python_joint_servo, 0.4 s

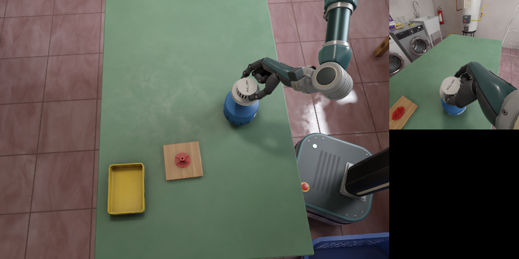R joints 101 9 -99 110 -130 101 -12, 534 114 158, 52 38 -76, 59 -81 0, 31, tips 15 15 124, 15 78 125, 6 44 65, -10 41 58, -21 40 53. Torso joints 634. Base. Camera 530 547 915, 12 -33 -94, -94 -35 0
arm.servo_j([1.762, 0.150, -1.730, 1.926, -2.274, 1.766, -0.216])
arm.gripper.move(0.031)
arm.move_thumb(0.015, 0.015, 0.124)
arm.move_index(0.015, 0.078, 0.125)
arm.move_middle(0.006, 0.044, 0.065)
arm.move_ring(-0.010, 0.041, 0.058)
arm.move_little(-0.021, 0.040, 0.053)
torso.move(0.634)
base.move(0.000, 0.000, 0.000)

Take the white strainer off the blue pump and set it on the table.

arm.servo_j([1.782, 0.155, -1.709, 1.926, -2.252, 1.772, -0.232])
arm.gripper.move(0.017)
arm.move_thumb(0.016, 0.035, 0.120)
arm.move_index(0.017, 0.056, 0.121)
arm.move_middle(0.006, 0.045, 0.063)
arm.move_ring(-0.011, 0.043, 0.056)
arm.move_little(-0.021, 0.041, 0.051)
